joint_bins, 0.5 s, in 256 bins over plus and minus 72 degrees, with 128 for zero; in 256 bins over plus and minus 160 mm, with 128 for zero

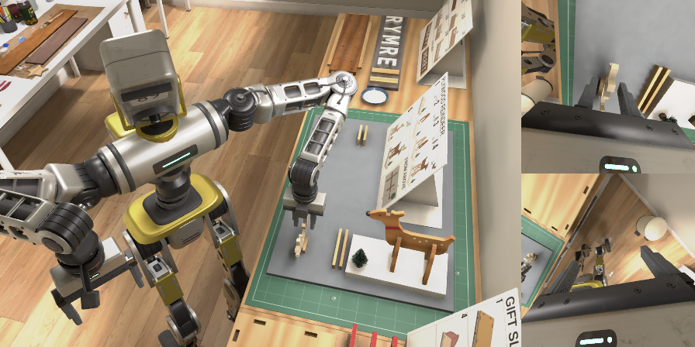R joints -17 134 38 102 -47 92 -145, 374 -277 400, 0 0 -100, 0 -100 0, 110. L joints 72 78 -95 139 -110 79 12, 270 266 82, 0 0 -100, 78 63 0, 36. Torso joints 471. Base. Camera 907 -258 1141, -59 37 -72, 58 81 -7

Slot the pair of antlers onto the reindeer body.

128 128 128 128 128 128 128 255 122 126 125 124 120 122 129 85 128 128 128 128
